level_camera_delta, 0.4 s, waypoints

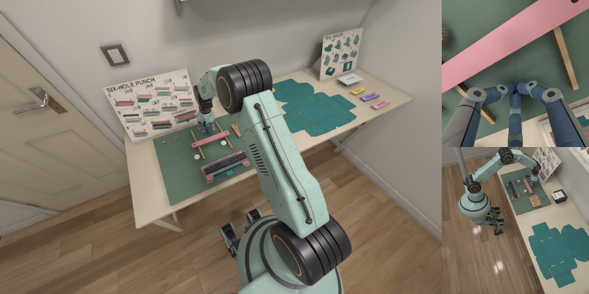R -78 652 563, -1 100 0, -83 -1 56, 6, tips 0 -12 146, 10 5 146, -8 4 146. Base. Head -26 56. Camera 1469, 0 83 56, 100 0 0

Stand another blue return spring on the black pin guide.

R525462469500500500494t500507497i489494494m510495495 B500500500
